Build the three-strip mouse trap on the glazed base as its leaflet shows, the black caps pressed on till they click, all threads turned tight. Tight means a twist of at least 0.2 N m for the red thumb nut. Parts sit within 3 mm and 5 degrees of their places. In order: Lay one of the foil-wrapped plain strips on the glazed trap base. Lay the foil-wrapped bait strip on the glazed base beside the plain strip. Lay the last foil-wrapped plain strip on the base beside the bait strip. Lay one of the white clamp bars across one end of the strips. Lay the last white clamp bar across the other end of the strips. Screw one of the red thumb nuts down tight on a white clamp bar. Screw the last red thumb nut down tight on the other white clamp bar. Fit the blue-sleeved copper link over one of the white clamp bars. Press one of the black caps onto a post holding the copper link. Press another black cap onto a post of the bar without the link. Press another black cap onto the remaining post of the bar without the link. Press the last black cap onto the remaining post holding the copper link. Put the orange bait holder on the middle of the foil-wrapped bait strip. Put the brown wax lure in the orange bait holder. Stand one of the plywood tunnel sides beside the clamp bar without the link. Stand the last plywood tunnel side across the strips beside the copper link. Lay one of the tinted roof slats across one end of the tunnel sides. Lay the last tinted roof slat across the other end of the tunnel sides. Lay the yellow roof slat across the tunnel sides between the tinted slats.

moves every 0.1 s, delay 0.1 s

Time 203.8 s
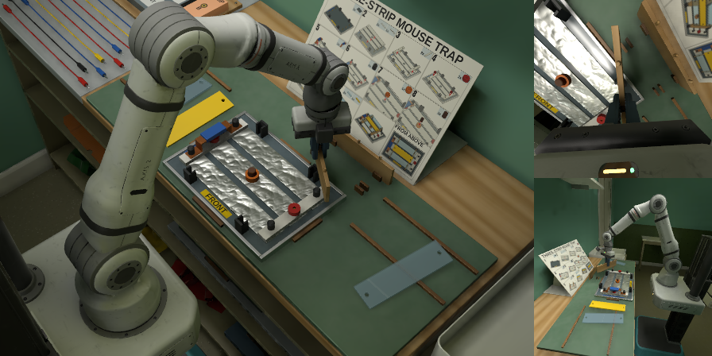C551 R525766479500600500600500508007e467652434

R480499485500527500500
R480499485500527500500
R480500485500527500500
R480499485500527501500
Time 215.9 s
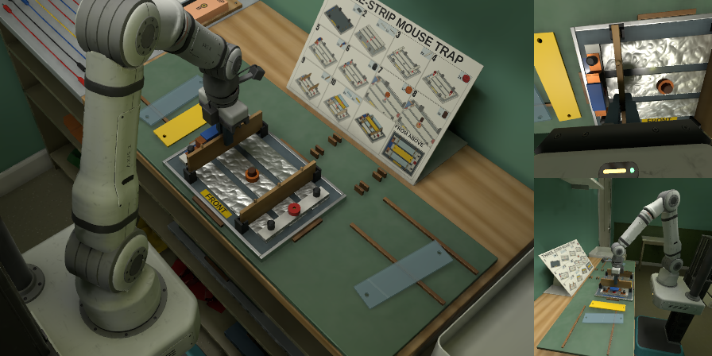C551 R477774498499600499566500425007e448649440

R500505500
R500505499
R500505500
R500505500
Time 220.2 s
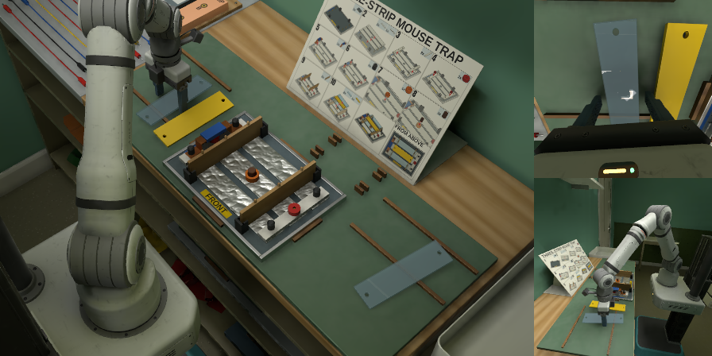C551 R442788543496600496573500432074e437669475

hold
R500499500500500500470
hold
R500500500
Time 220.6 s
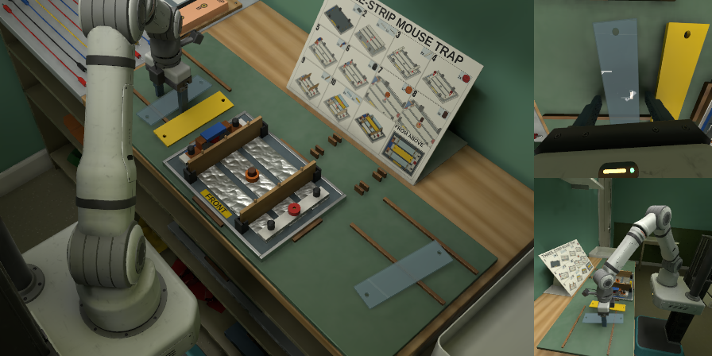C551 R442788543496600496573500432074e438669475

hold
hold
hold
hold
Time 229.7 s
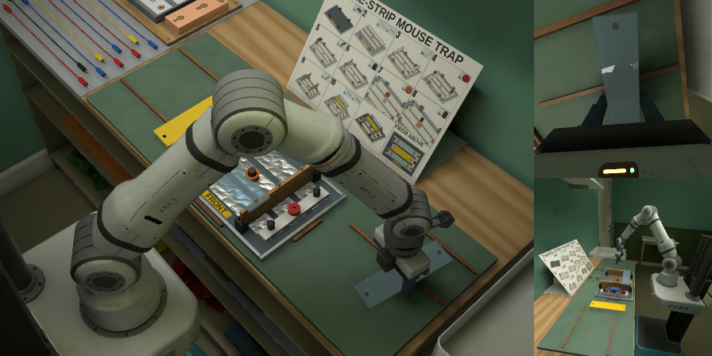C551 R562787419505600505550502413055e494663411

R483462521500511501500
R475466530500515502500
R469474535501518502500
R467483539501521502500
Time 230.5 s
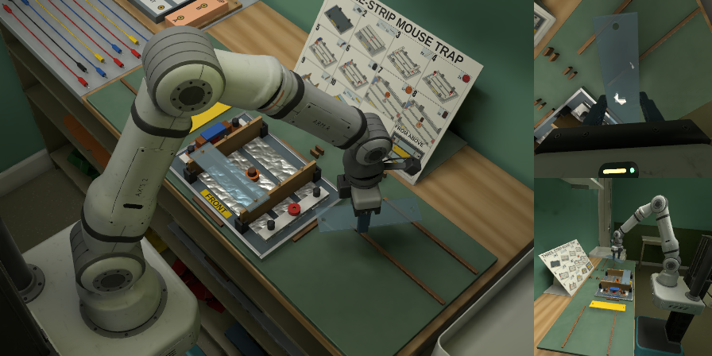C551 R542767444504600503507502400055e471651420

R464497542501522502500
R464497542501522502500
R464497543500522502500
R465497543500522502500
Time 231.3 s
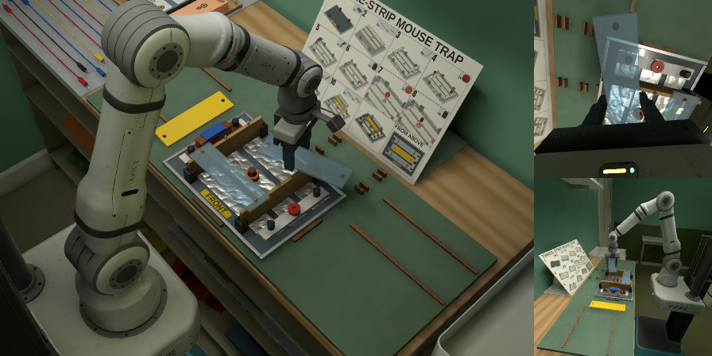C551 R513764479501600500446500416055e459648431

R470502536501518501500
R479507524500513501500
R489510513500507501500
R497508505
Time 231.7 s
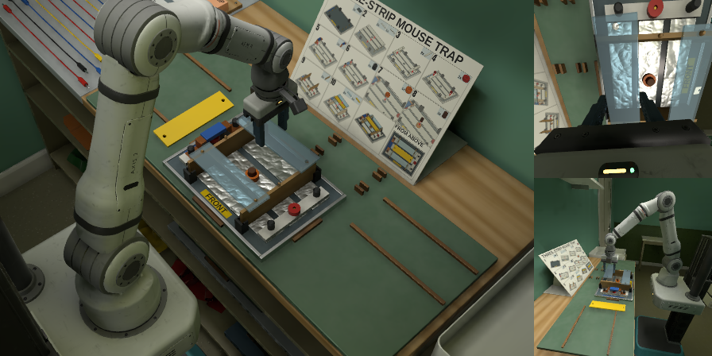C551 R501765494500600499426500432055e456650437

hold
R500500500
hold
hold
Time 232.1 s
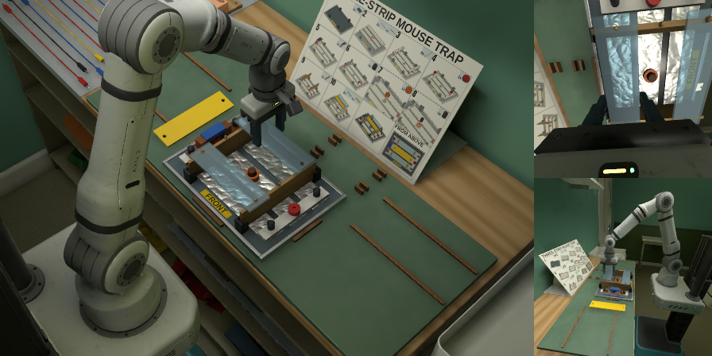C551 R500767495500600500425500434055e456650439

R500501500
R499502500
R499504499
R500505499
R500505500
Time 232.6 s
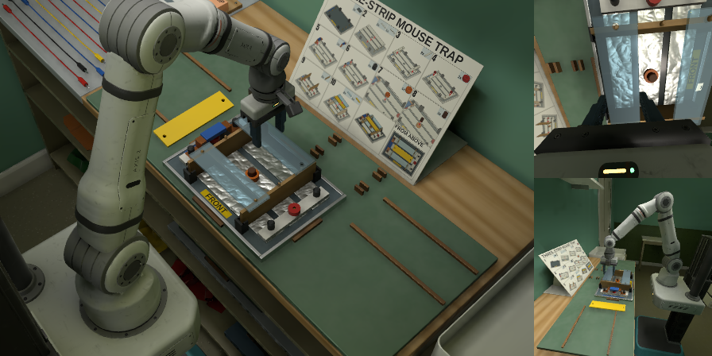C551 R500768495500600500425500434055e457651439

R500505500
R500505500
R500505500
R500503500
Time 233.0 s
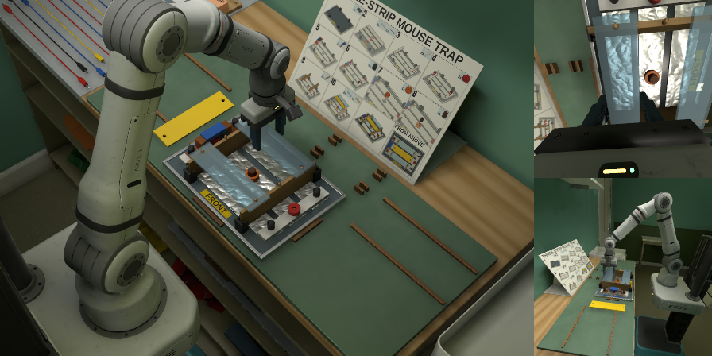C551 R500771495500600500425500434055e458651440

hold
hold
R500500500500500500513
hold
hold
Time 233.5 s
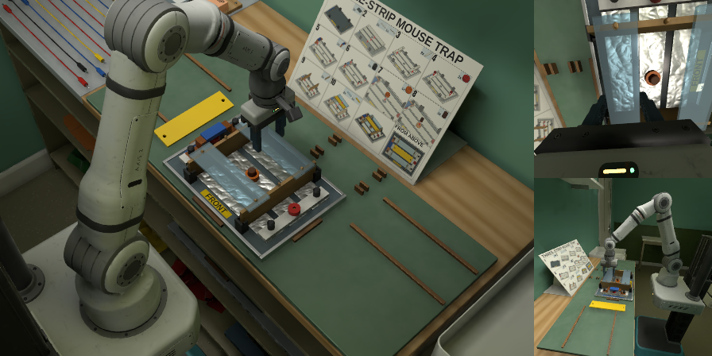C551 R500772495500600500425500434055e458652441

hold
hold
hold
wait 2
R498491501501498500500
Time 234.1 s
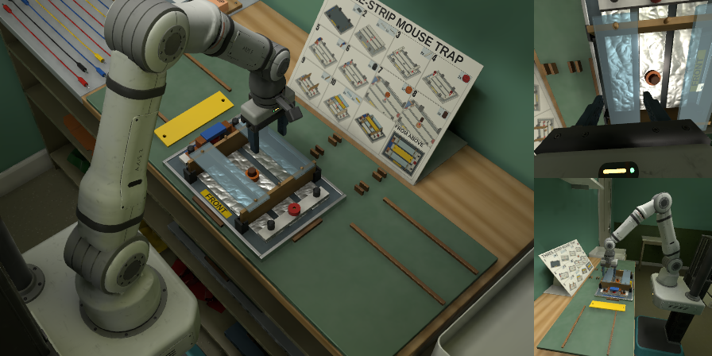C551 R500772495500600500425500434068e458652441

R494482503501495500494
R486481509501487501500
R479487515501480502500
R474493518502475502500
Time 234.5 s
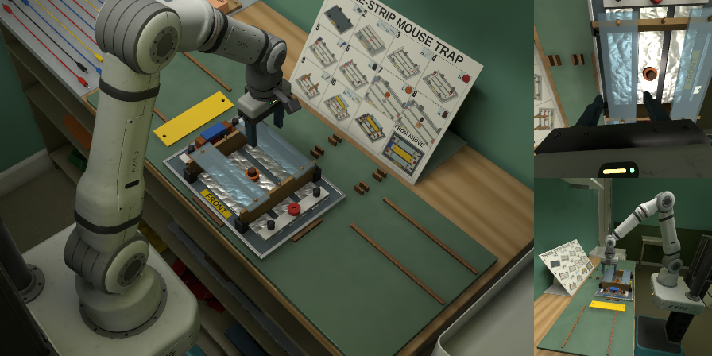C551 R498766497499600501431500428068e455650438

R472497518503473501500
R471499518503472501500
R472501519503472501500
R472501519504473501500
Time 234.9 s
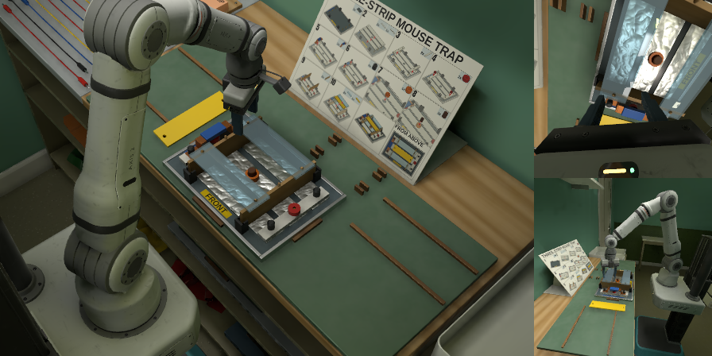C551 R487764504497600503463502407062e451649440

R471501519504473501500
R471500519504473501500
R471501519504473501500
R472502518504473500500
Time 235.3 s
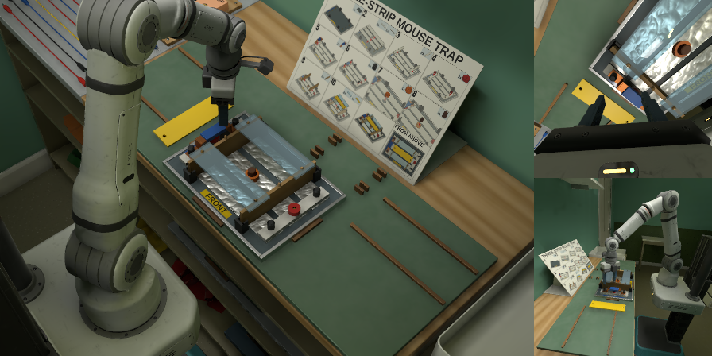C551 R475765513494600507502507400062e448650442

R471504518505472500500
R471508519505472500500
R472513518505474500500
R475523516504477499500
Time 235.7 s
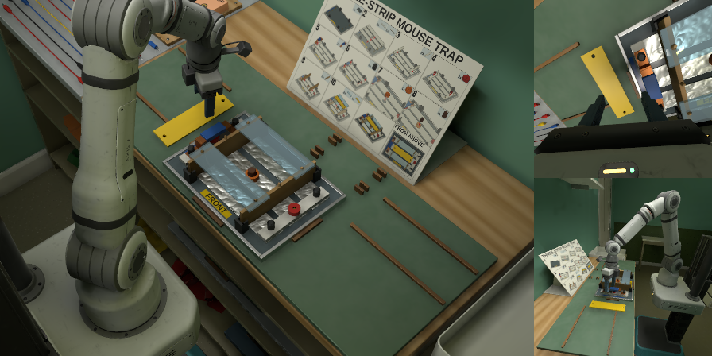C551 R463767521491599510541513410062e445651447

R479530513504480499500
R487529509503487500500
R495521504
R499511500500499500500
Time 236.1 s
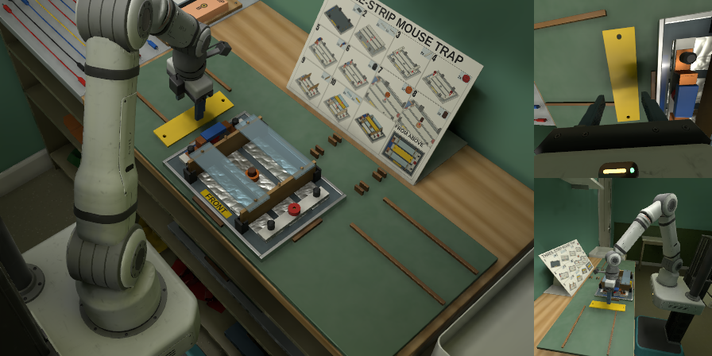C551 R455778527489599512565517426062e444655455

hold
hold
hold
hold
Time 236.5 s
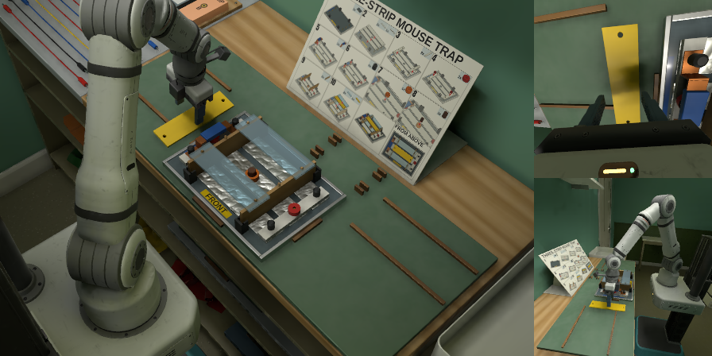C551 R454780527488599512566517426062e445657457

R500509500
R500518500
R500520500
R500514499
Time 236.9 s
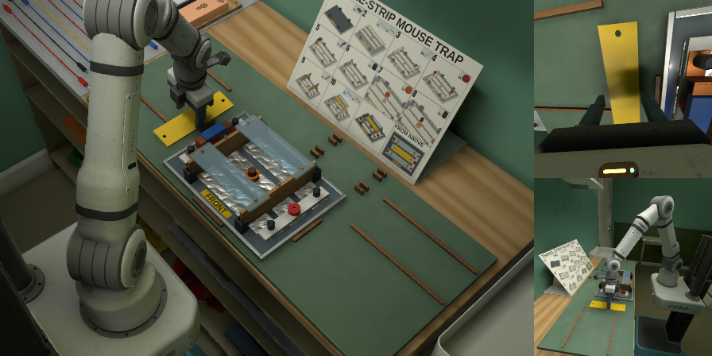C551 R454785527488599512565517426062e445658459

R500507499
hold
hold
R500500500500500500482
hold
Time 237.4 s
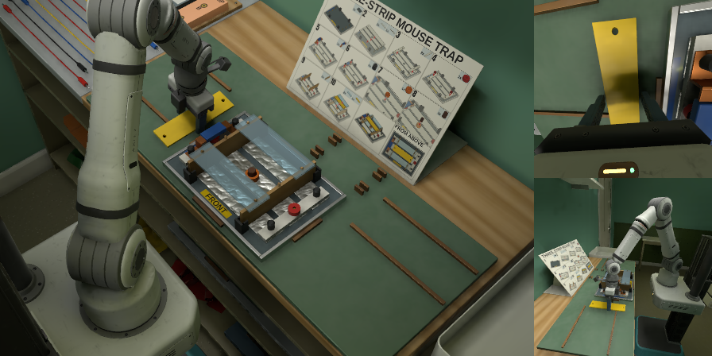C551 R454788527489599512565517426062e446660462

hold
hold
hold
hold
R500489500
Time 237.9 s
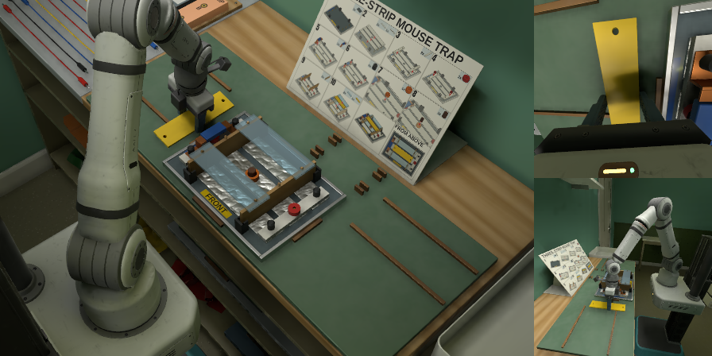C551 R454788527488599512565517426055e446660462

R501477499500501500500
R505462494499507500500
R511455487497513501500
R516457481496520501500
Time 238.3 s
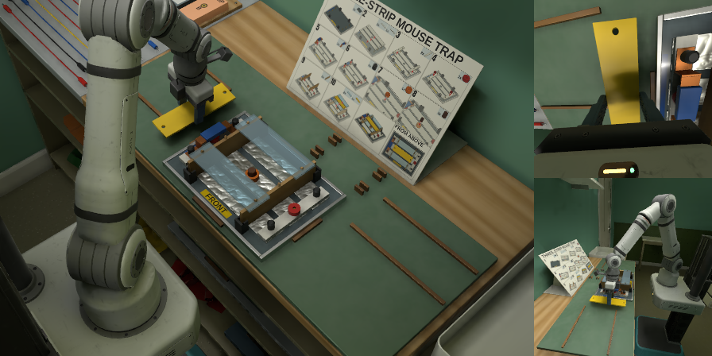C551 R456777525489599512560516422055e445656456

R520467476495525501500
R522478474495528501500
R523486474495528500500
R523492473495528500500
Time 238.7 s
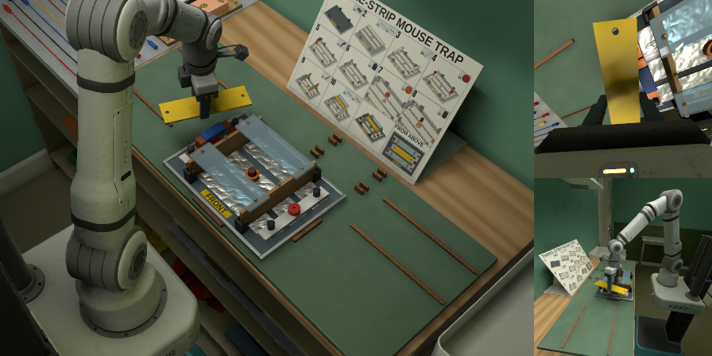C551 R464764515491599509528511405055e444649443

R523496473496528500500
R523498473496528500500
R522499474496528499500
R522500474496528499500
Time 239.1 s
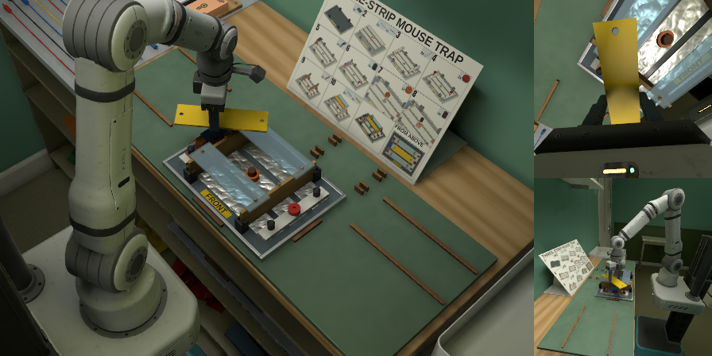C551 R473763503494600506488505401055e445647435

R523500474496528499500
R523500473497529499500
R522500473497528498500
R521502475497527498500
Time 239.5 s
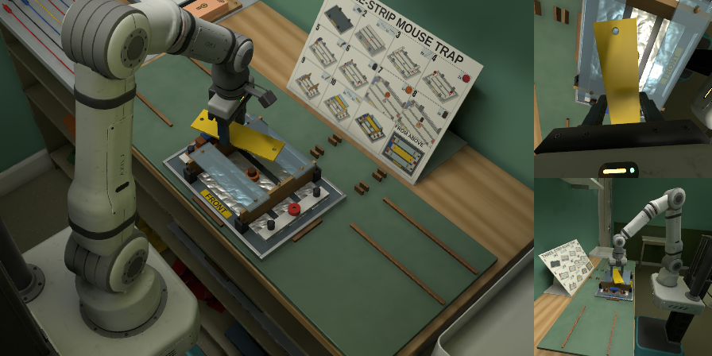C551 R482763492497600503448501414055e446646431

R519504478497524498500
R514509484498517499500
R507511490499510499500
R502508496
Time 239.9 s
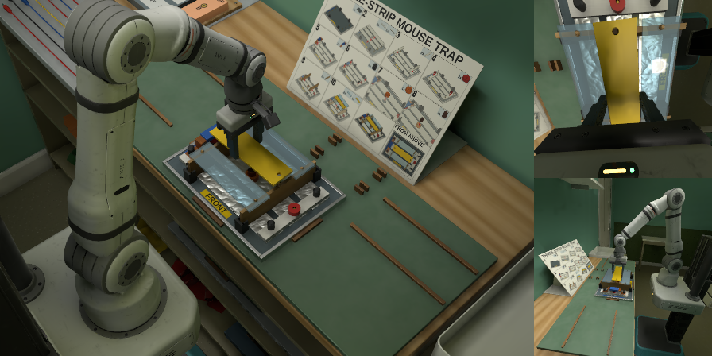C551 R489766484499600500425499434055e448645428

hold
R500500500
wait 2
R500501500
R500502500
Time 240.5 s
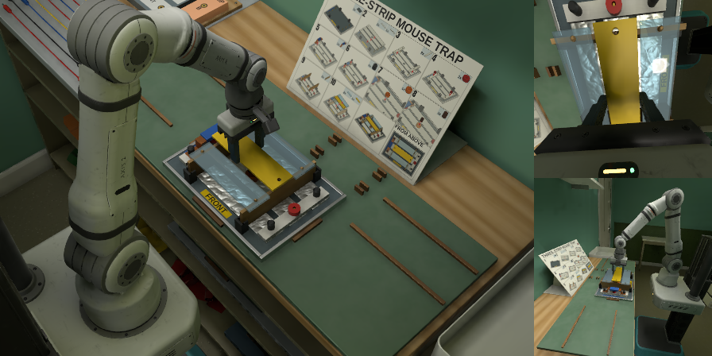C551 R489767483500600500424500435055e449646429

R500504500
R499504500
R499504500
R500504500
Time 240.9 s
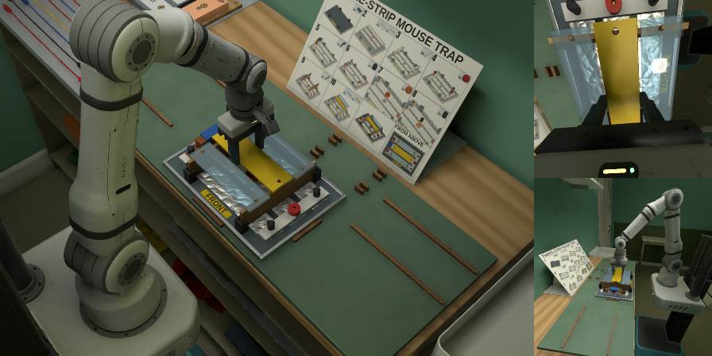C551 R489769483500600500424500435055e449646430

hold
hold
hold
R500499500500500500510
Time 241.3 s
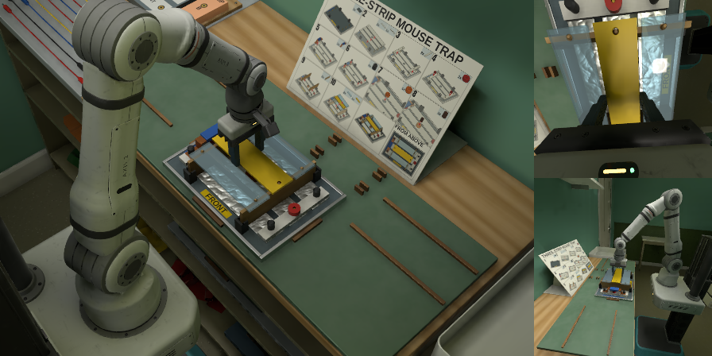C551 R489770483500600500424500435055e450646431

R500500500500500500505
hold
hold
hold
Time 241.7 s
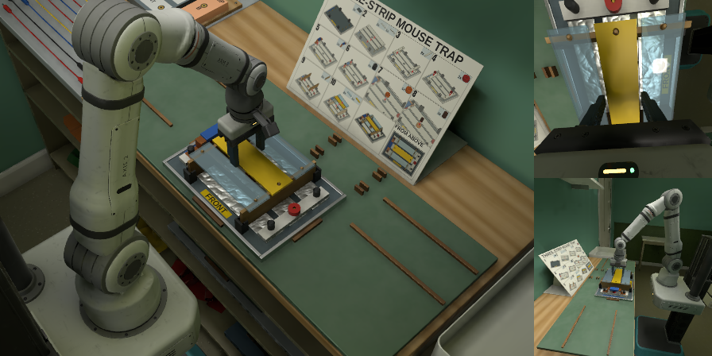C551 R489770483500600500424500435060e450646431

hold
R498492499
R496483497500500500540
R491472492
R487465487
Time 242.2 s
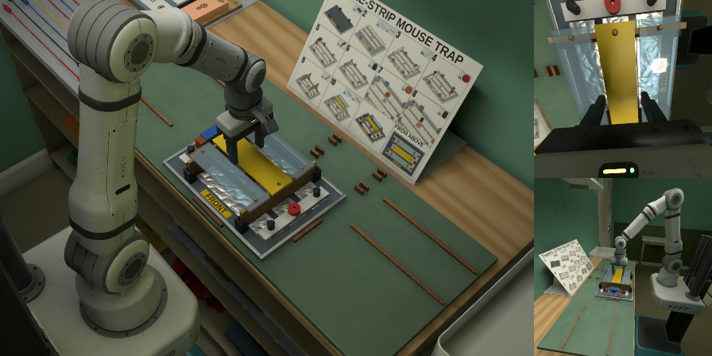C551 R488767483500600500424500435062e448645428

R483461484
R482461483
R483464484
R484468486
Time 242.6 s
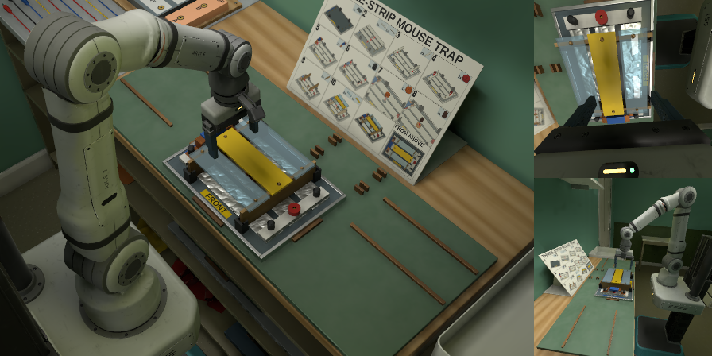C551 R482751477500600500424500435098e437642414

R488476490
R492484493
R497492497
hold
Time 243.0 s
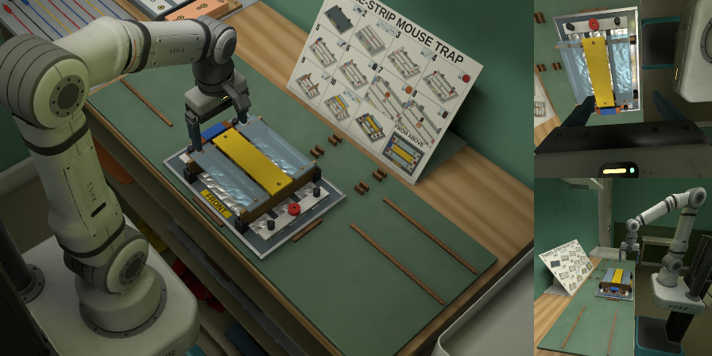C551 R477741472500600500424500435100e430642404

hold
hold
hold
hold
